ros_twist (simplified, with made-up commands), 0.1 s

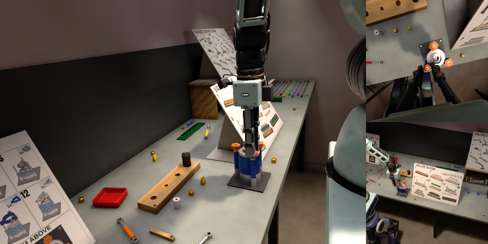R 272 -196 128, 1 0 -100, 0 -100 0, 25. Base. Camera 112 389 411, 50 -80 -31, -86 -49 -12

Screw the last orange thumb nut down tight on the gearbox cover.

twist: {linear: {x: 0.000, y: 0.000, z: 0.000}, angular: {x: 0.00, y: -0.02, z: -2.07}}
gripper: {position: 0.010}
cmd_vel: {linear: {x: 0.000, y: 0.000}, angular: {z: 0.00}}
